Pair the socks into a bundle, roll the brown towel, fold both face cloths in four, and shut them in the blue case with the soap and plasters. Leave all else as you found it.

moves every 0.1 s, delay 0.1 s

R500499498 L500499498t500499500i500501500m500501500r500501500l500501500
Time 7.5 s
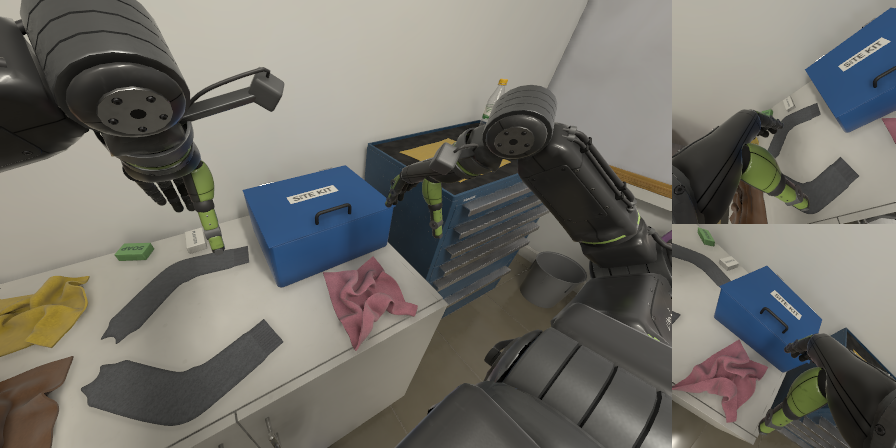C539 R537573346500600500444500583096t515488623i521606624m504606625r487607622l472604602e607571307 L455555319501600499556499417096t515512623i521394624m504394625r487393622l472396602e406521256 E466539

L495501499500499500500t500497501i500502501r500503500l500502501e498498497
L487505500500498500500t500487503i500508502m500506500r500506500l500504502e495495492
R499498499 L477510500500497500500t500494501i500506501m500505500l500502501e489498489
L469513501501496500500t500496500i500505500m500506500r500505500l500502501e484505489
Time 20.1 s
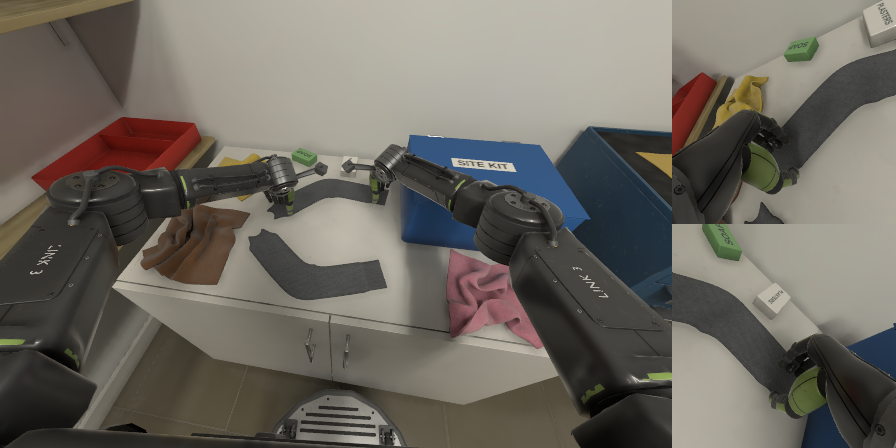C549 R531636400500600500505500600035t515522624i521572626m504572625r488573622l472575609e565570308 L463636385501600500539500408036t515478624i521428625m504427625r488427622l473425609e420563311 E503549

L500502500
hold
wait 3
L501498498
R501499498 L501497498
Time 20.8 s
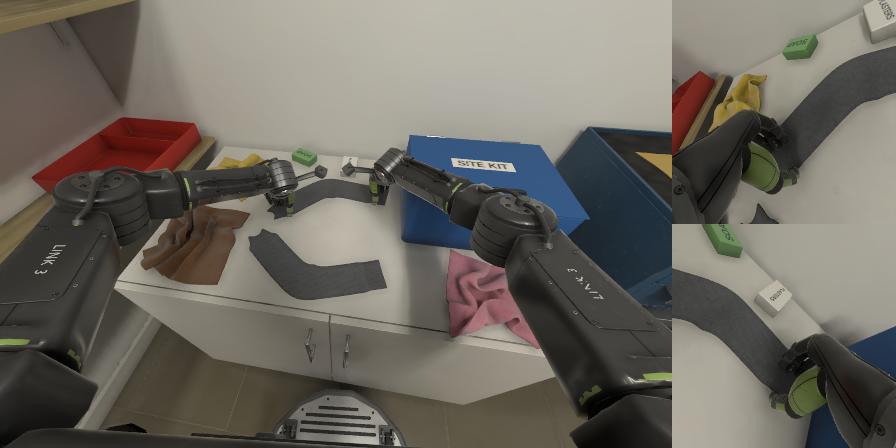C549 R531638400500600500505500600035t515522624i521572626m504572625r488573622l472575609e564572308 L463638386501600500539500408036t515478624i521428625m504427625r488427622l473425609e420563311 E503549

hold
hold
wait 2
R501500498 L500501498
R501502498 L500502498
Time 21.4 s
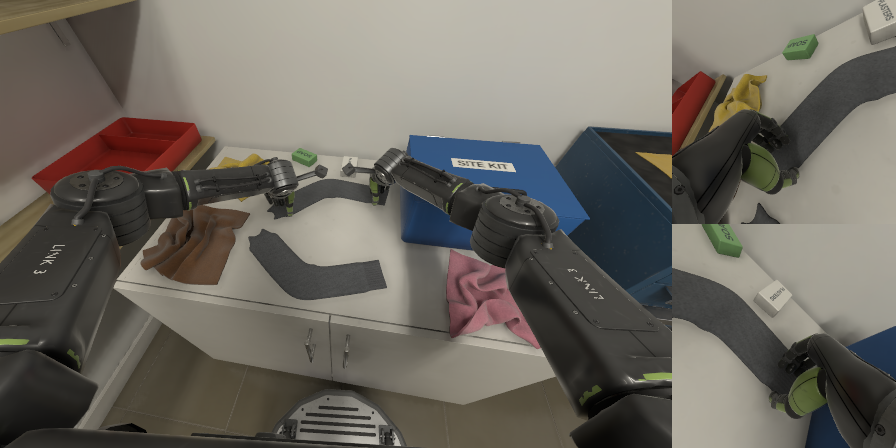C549 R531638400500600500505500600035t515522624i521572626m504572625r488573622l472575609e564572308 L463637385501600500539500408036t515478624i521428625m504427625r488427622l473425609e420563311 E503549

R500503498 L500503499
R500502498 L501502500
R500501498 L501502499
R500502498 L500502498
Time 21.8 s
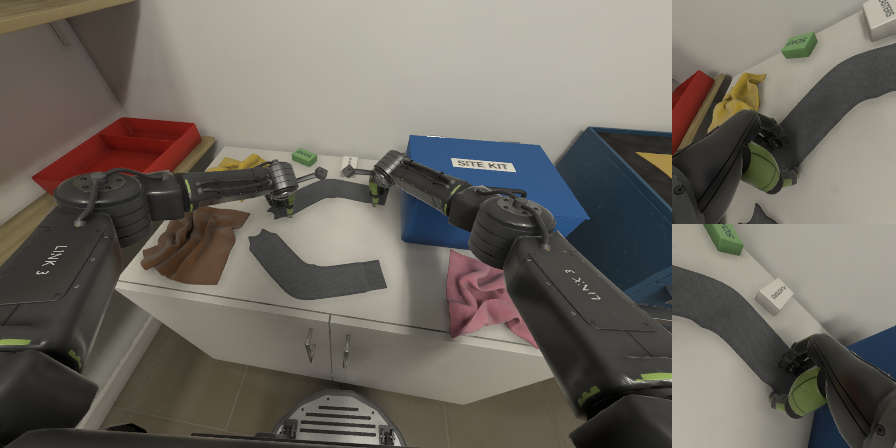C549 R531639400500600500505500600035t515522624i521572626m504572625r488573622l472575609e564572308 L463639385501600500539500408036t515478624i521428625m504427625r488427622l473425609e421564311 E503549

R500502498 L500502499
R501503498 L500502499
L501503499
Rt500502500i500499500r500494500l500494500 L501503499t500497500r500505500l500505500
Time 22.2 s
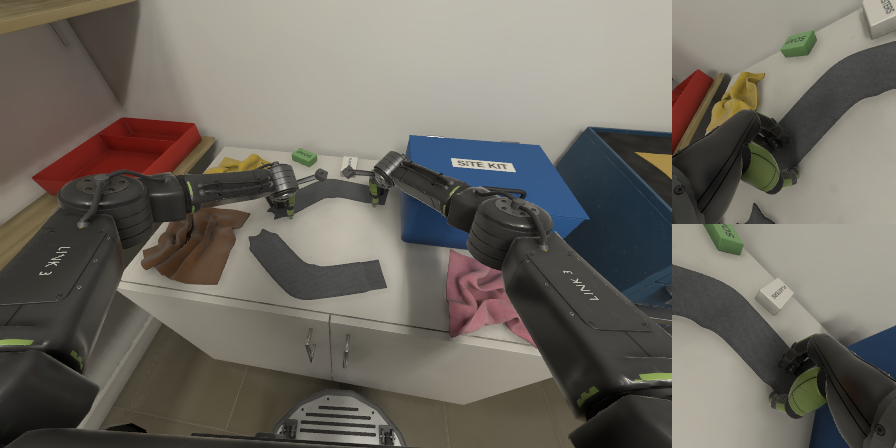C549 R531640400500600501505499600035t515522624i521572625m504572625r488573622l472575609e563573308 L463640386501600500539500408036t515478624i521428625m504427625r488427622l473425609e421565311 E503549

Rt500508499i500496500m500499500 L500502500t500492499i500503500m500502500
Rt501513498i500493499m500497500 L500503499t500497499i500501500m500501500
Rt501513497i500492498m500496499r500497500l500498500 Lt500492499i500504500m500502500r500502500l500502500
R500503497t501511497i500493498m500495499r500497500l500497500 Lt500499500i500501500m500500501
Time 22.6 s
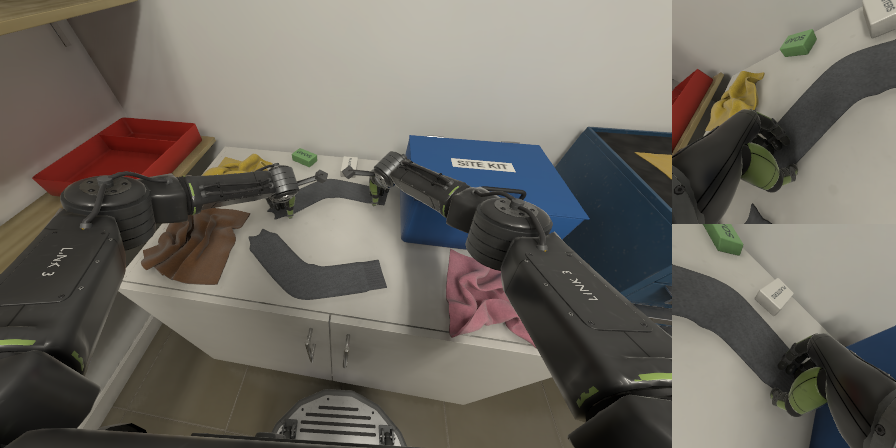C549 R531640400500600501505499600026t515529623i521569625m504570625r488567622l472570609e563573308 L463641386500600501539501408029t515473624i521429625m504429625r488432622l473430609e421566312 E503549

Rr500497500l500496500 Lt501492498i500505499m500502500
Rt500501501i500498501m500499501 L501503498t501485495i500509498m500505499r500502500l500502500
R501502498t499496502i500500501r500498500l500498500 Lt501487496
R501503498t499495502i500501501m500500501r500497500l500498500 Lt500494499i500504500l500502500
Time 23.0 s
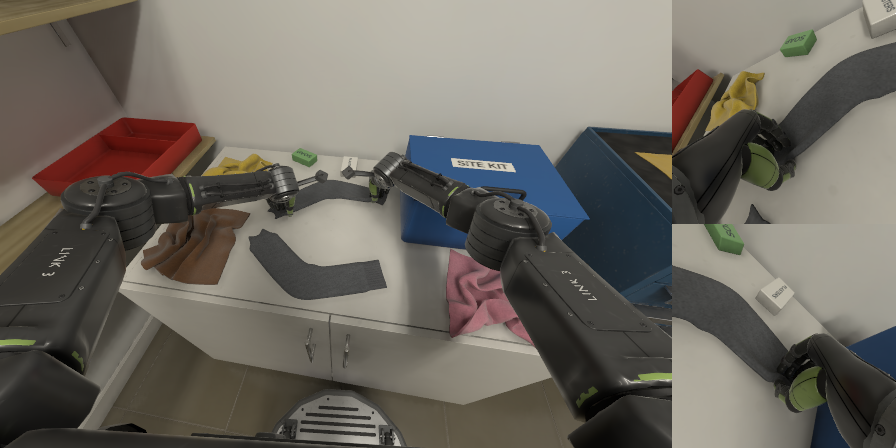C549 R531640400500600501505499600010t516539621i521562623m504565623r488564622l472566609e563573308 L463641386500600501539501408017t516464622i521434624m504431624r488433622l472431609e421566312 E503549

Rt499496501m500500501r500497500l500497500 L500502498t500503502i500500501m500500501r500502500l500502500
R501503497t500497501m500500501l500498500 Lm500500501r500502500l500503500
Rt500496501i500503501m500501501r500502500l500502500 L500503498t500504502r500503500l500503500
Rt500498501m500502501r499500500l500501500 Lt500499500i500501500m500502500
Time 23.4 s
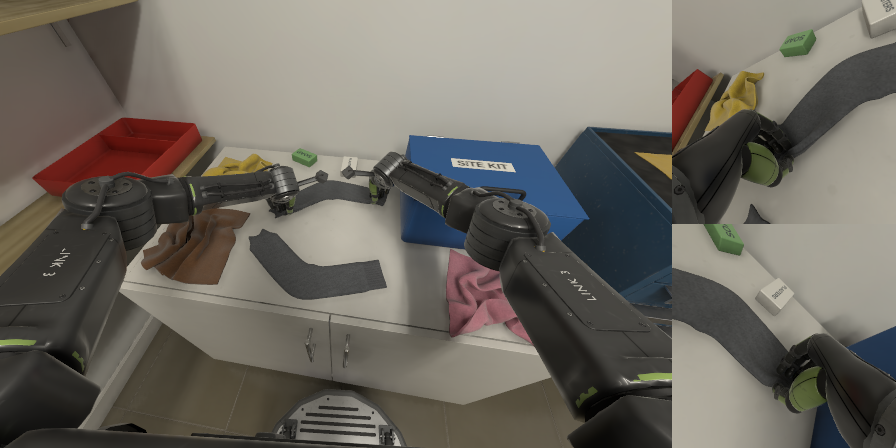C549 R531640401500600501505499600014t515534623i521562624m504564624r488561622l472563609e563573308 L463641386501600501539501408009t516461621i521438624m504434624r488436622l472434609e421566312 E503549

Rt500503500i500501501m500501501 Lr500502500l500502500
Rt500506498i500499500m500500501r500499500l500499500
Rm500499500l500499500 Lt499501501i500500501m500500501r500501500
R501503498t501509497i500496499m500498499r501499500l500498500 Lt500496499i500502500m500501501
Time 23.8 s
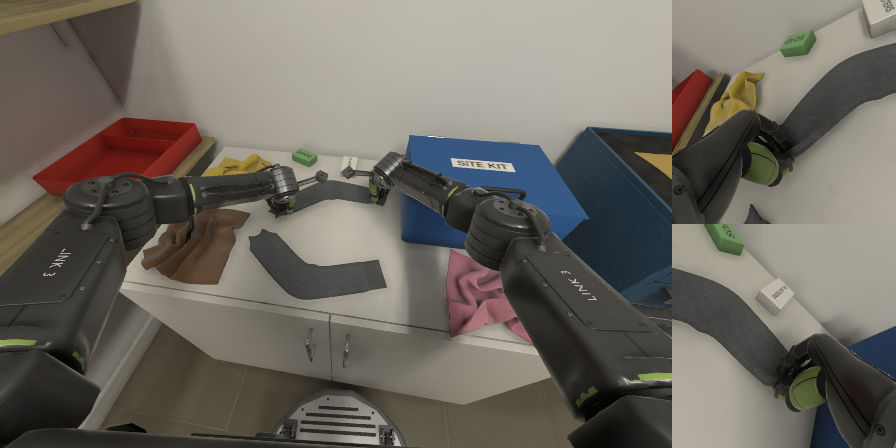C549 R531640401500600501505499600011t515537622i520562624m504564624r487561622l472564609e563573308 L463641386501600501539501408007t516460622i521439624m504436624r488438621l472437609e421566312 E503549

Rt501510497i500495499m500497500r500499500 Lt500492497i500504499m500502500r500501500l500501500
Rt502517493i500491497m500495499 Lt502485494i500508498m500505499r500502500l500502500
R501502497t502518491i500489496m500494498r500499500 Li500507498
Rt503519490i500488495m500495498l501499500 Lt502481491i500512496m500505499
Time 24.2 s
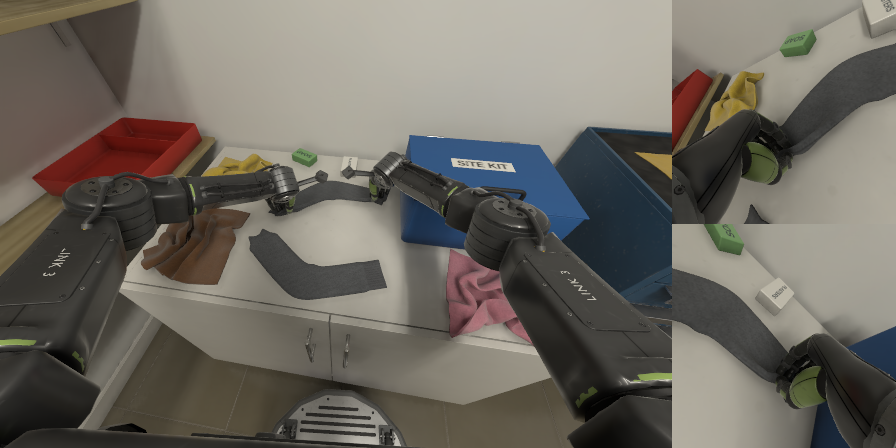C549 R531640400500600501505499600000t516545620i521559623m504560623r487560622l472562609e563573308 L463641386501600501539501408000t516456621i521441624m504440623r488440621l472438609e421566312 E503549

Rt503519491i499487496m500496499r500498500 Lm500505499r500502500l500501500
R501503498t503519490i499486495m500496499l500498500 Lt503479489i499514495m500505498l500501500
Rt503519490i499485495m500496499r500498500 Lt503478489i499515495m501506498r500502500l500502500
Rt503520490i500484495m500495499r500498500l500498500 Lt502478488
Li499516494r500501500l500502500
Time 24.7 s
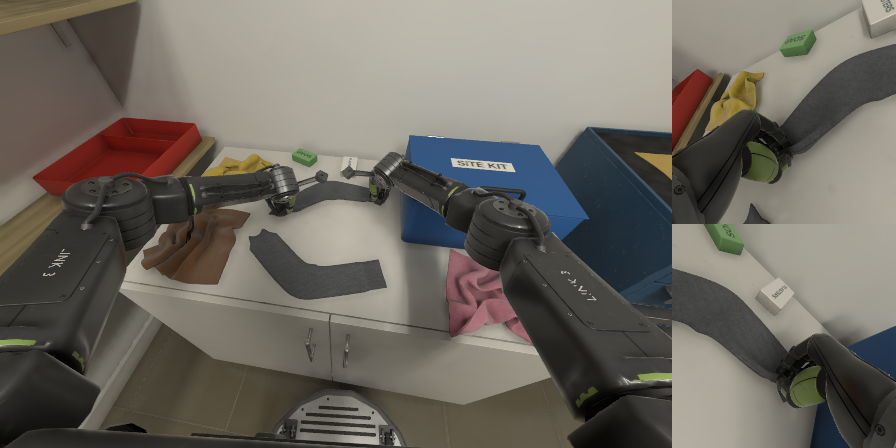C549 R531640401500600501505499600000t516547620i521559624m504557623r487558622l472560609e563573308 L463641386501600501539501408000t517455621i521441624m504442623r488442621l472440609e421566312 E503549

Rt503521489i499484494m501495498r500498500l500498500 Lt502477488i498517494m500507498r500502500
Ri498483493m501494498r500498500l500498500
R500503498r500498500l500498500 Ll501501500
L499503498t503475487i500518493m500507497r500501500l501502500
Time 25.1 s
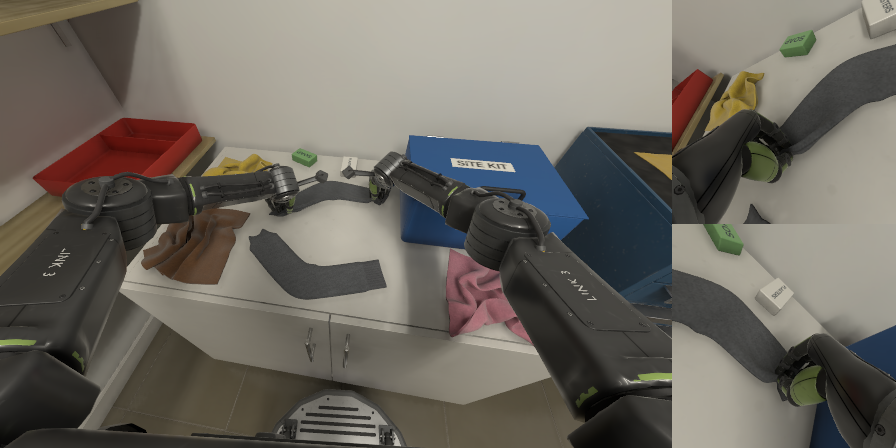C549 R531640401500600501505499600000t515549619i521559625m504557624r487555622l472558609e563573309 L463641386501600501539501408000t516455621i520441625m504443624r488445621l472442609e421566312 E503549

Rt504520489l500499500 Li500518493
Ri499483493 Lr500501500
Lr500501500l500501500
Rm500493497 Lt502475486i498519493m501505498
Rr500499500 Lr500501500
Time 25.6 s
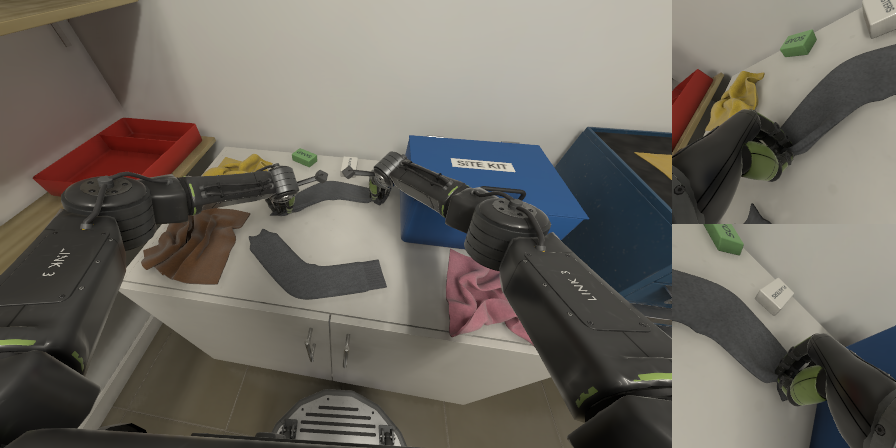C549 R531640401500600501505499600000t515549619i522559625m504557624r487555622l472556609e563573309 L463641386501600501539501408000t517454621i523441625m504446623r488446622l473444609e421566312 E503549

R500499498 L500499499
R500492497 L500492498t502475486m500505498l500501500
R500482496i498482493 L500481497i496519492r500501500
R500472494t504518490l500499500 L500470495500500501500m500506498
R498467491 L500465493i497520492
